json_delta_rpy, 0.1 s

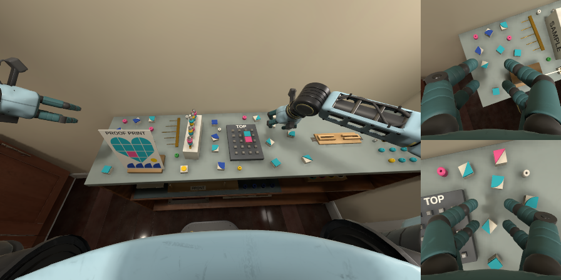R 509 -308 105, 41 -8 -91, -19 -98 0, 36, tips 19 -26 131, 19 26 131, -19 26 131, -19 -26 131. L 448 403 265, 50 -18 -85, -35 -94 0, 36, tips 19 26 131, 19 -26 131, -19 -26 131, -19 26 131. Base. Head -3 56. Camera 123 -3 572, 55 -3 -83, -5 -100 0

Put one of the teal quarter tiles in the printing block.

{"right": {"position": {"x": 4.4, "y": -20.4, "z": -6.1}, "rotation": {"roll": 0.3, "pitch": 0.7, "yaw": -1.4}}, "left": {"grip": 0.33}}
